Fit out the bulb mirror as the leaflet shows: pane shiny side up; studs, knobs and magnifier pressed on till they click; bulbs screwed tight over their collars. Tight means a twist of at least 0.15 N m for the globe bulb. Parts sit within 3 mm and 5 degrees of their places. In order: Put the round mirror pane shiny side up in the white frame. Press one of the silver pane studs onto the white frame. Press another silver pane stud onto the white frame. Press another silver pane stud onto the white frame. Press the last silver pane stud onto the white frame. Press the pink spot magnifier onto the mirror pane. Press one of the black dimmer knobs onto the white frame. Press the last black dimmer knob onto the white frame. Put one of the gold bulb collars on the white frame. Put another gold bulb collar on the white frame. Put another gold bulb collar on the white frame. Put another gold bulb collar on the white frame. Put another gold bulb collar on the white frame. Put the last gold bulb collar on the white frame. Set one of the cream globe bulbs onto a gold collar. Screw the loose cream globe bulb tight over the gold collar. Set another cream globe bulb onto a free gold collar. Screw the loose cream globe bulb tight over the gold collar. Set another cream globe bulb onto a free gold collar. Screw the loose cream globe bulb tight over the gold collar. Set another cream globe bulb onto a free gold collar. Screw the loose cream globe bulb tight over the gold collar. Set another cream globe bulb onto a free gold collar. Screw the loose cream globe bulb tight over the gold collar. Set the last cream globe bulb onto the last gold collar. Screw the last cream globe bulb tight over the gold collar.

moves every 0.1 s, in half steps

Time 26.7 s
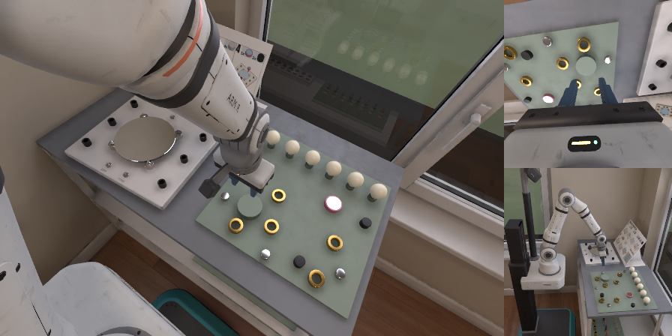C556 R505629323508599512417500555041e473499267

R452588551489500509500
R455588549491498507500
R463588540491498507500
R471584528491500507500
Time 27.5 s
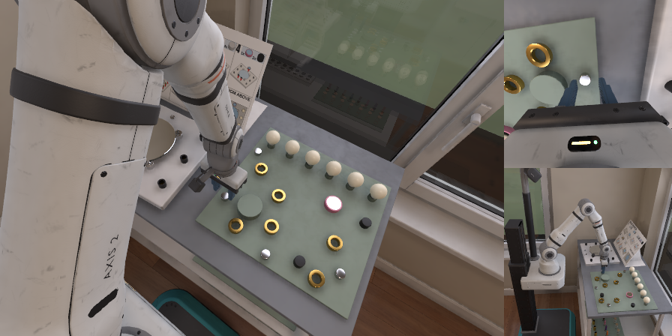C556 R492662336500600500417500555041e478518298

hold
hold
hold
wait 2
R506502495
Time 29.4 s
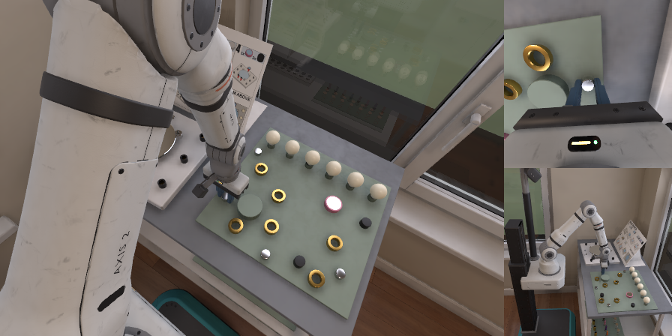C556 R493666335500600499417500555023e481521301

hold
R498498501
R498472501
R495442504
R481420515
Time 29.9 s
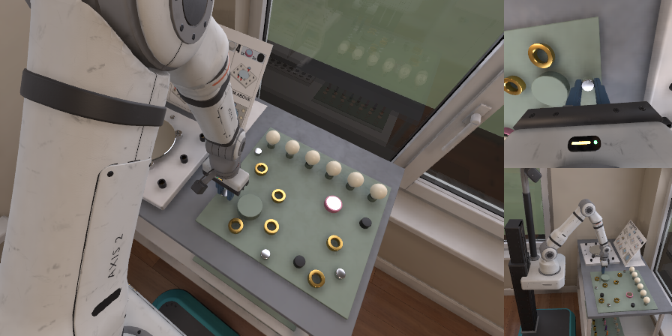C556 R493660335500600500417500555023e479517297

R464418532
R444438552
R432464565
R425486573
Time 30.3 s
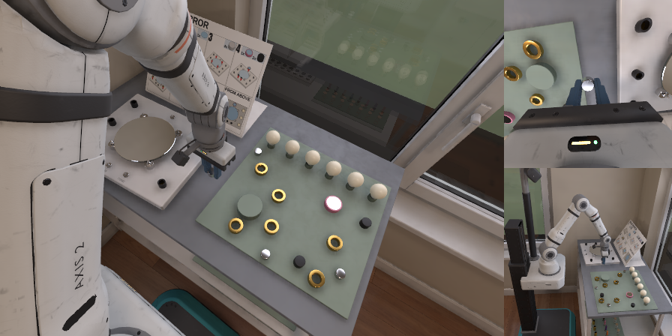C556 R482647345500600499417501555023e470512293

R423496574
R422498575
R422498575501502502500
R423500574
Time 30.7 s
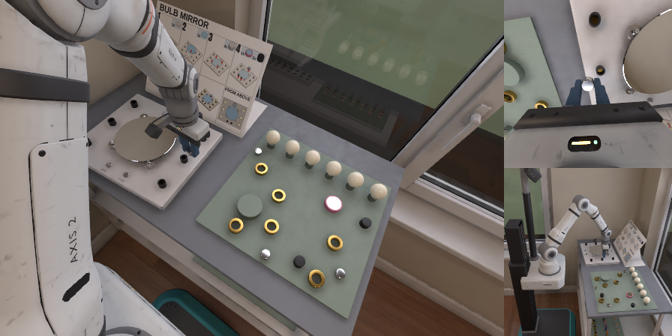C556 R466647361500600499417501556023e461517301

R422500572
R422500572
R422498575
R422498575
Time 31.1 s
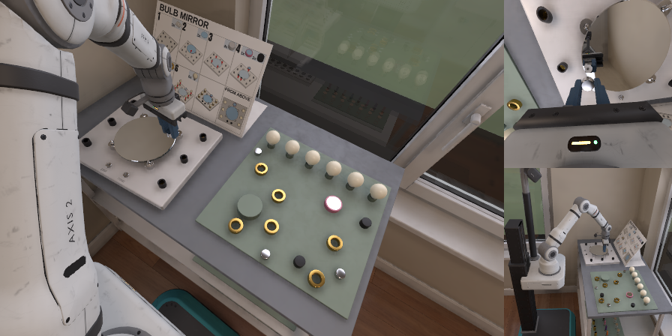C556 R449647377500600499417501556023e452524309

R423498574
R423500574
R423500574
R427502569
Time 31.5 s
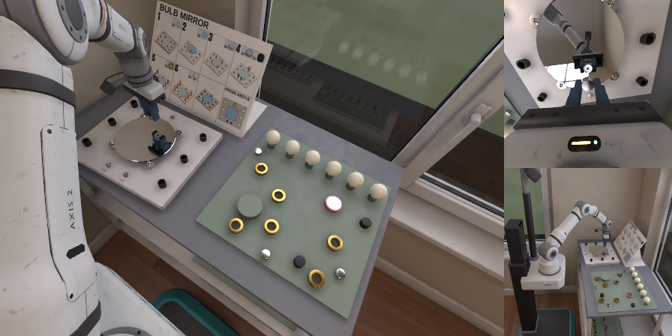C556 R433647393500600499417501556023e444536317

R435506560503502500500
R455516543
R474524526
R489520512
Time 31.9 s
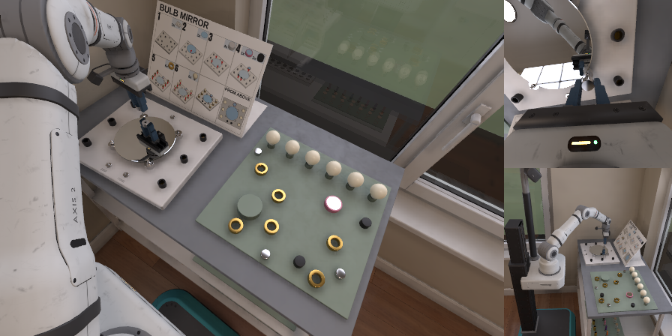C556 R423649402500600500418500557023e438546322

R497510502
R500502500
hold
hold
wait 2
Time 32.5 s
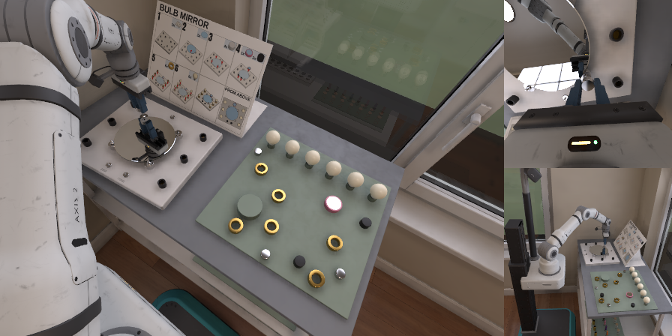C556 R422652403500600500418500557023e438547322

R505508496
R508516494
R506520495
R503520498
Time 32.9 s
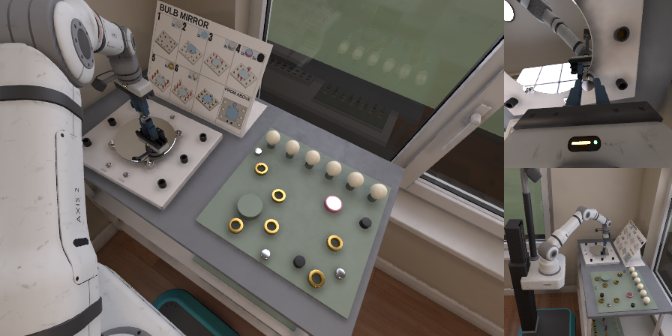C556 R423655402500600500418500557023e439548323

R499520498
R500518500
R500512500
R499506498
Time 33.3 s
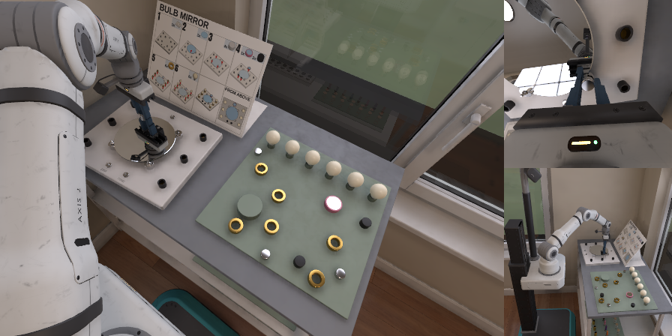C556 R423657402500600500418500557023e438549324

hold
hold
R499502498
R499498498
R499496498
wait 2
R499496498498500501515
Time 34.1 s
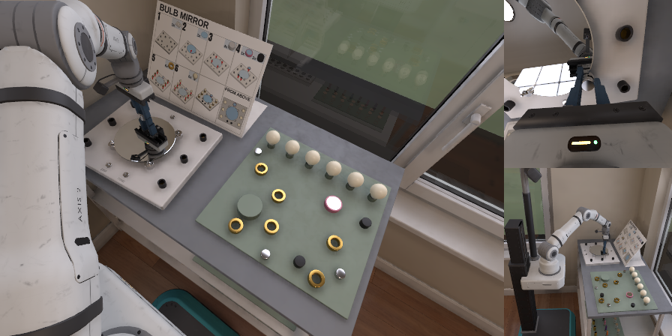C556 R423657402500600500418500557023e438549324

R499496498498500501511
hold
hold
R500482500
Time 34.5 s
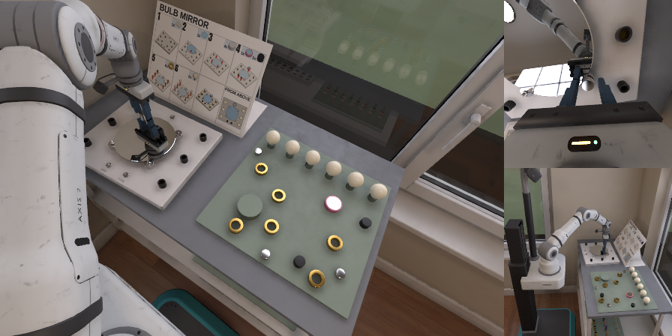C556 R423657402500600499418500557038e438549324

R500452500
R521438494
R559450484
R591470476500498500506
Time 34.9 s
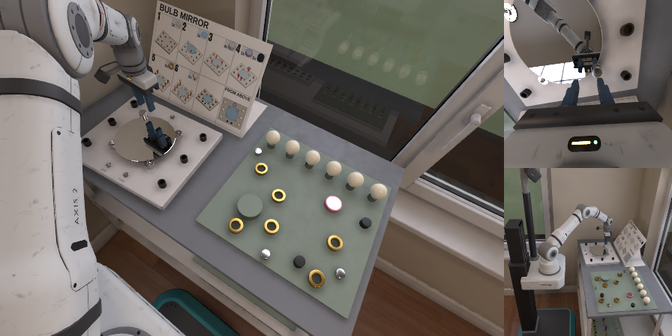C556 R431646400500600500418500557034e442542320

R603488472
R604498470
R607500471
R610500471
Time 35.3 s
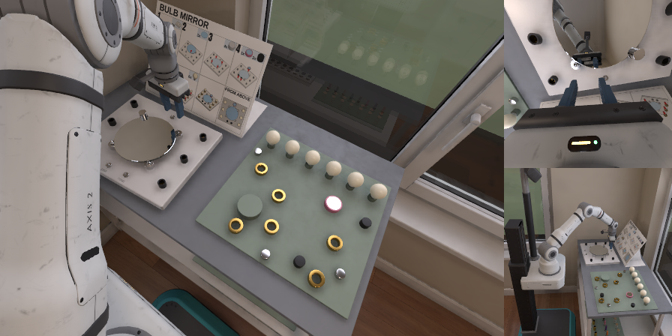C556 R454645394499600500417499556040e453534317

R608498472499498498500
R607500471
R607500471
R607500471
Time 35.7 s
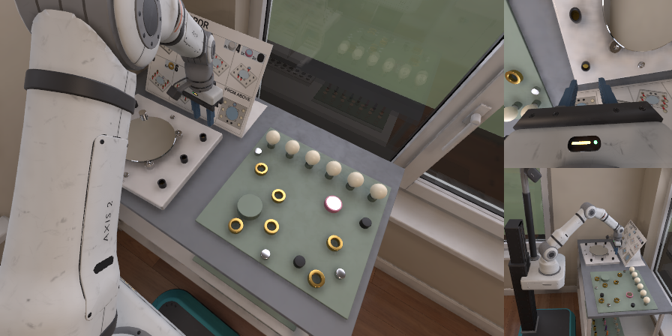C556 R474645388499600499417500555040e465531314

R607498471
R607500471502498499500
R607500471
R606506472
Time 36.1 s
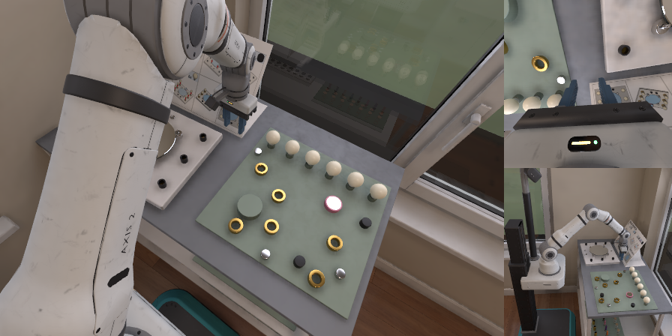C556 R500645382499600500416499554040e477530310

R604518473499500498500
R589538477
R566560483
R537570488500498500500
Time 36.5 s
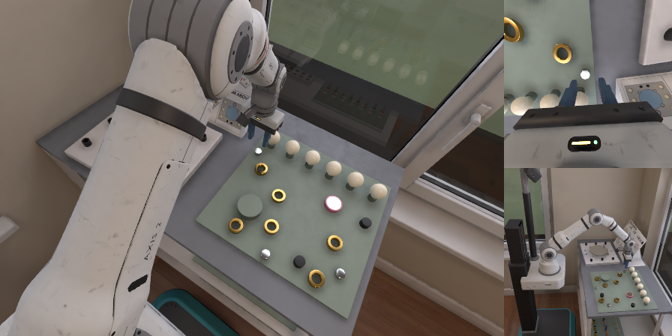C556 R515653377500600500416500554040e487535310

R515560496
R504540499
R500518500
R500506500
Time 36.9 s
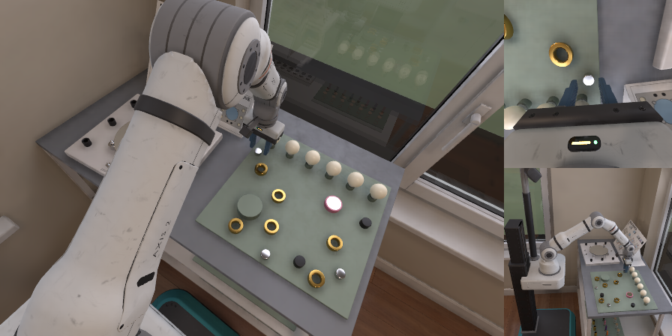C556 R517662377500600500415500553040e490540313

hold
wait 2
R499500498
hold
R500500500
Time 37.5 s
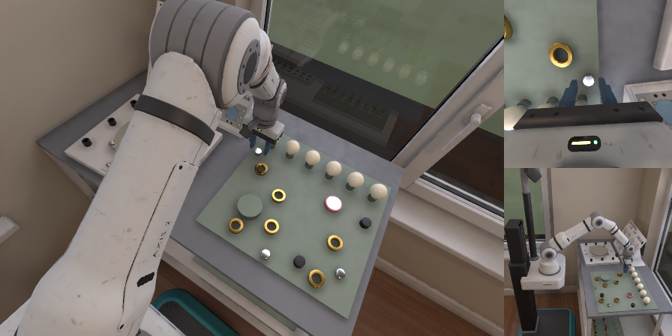C556 R517662377500600500415500553040e490540313

hold
hold
R497508500
R496518498
R497522500
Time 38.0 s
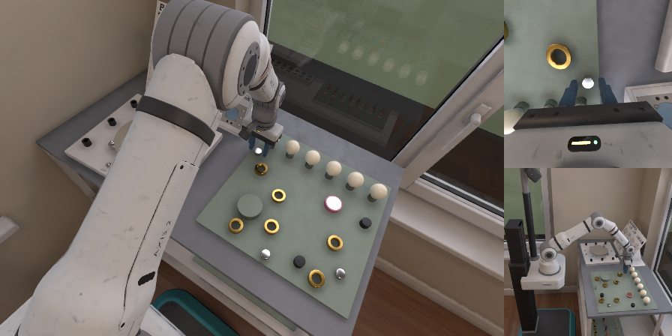C556 R517665377500600500416500553040e490541314

R500516500
R500508500
hold
hold
R499500498500500500460
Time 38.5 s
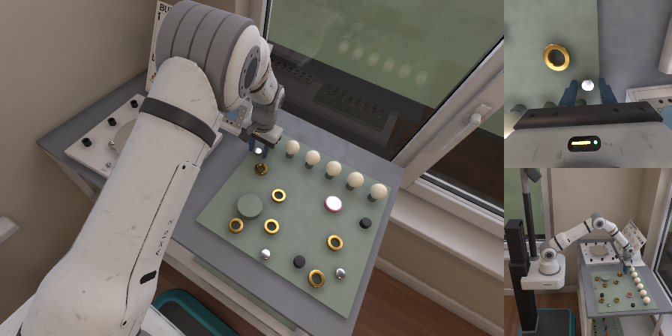C556 R517667377500600500415500553040e490543315

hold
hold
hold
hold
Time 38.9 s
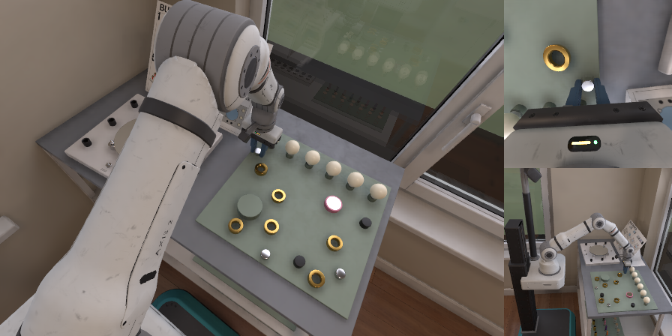C556 R517667377500600500415500553023e490543315

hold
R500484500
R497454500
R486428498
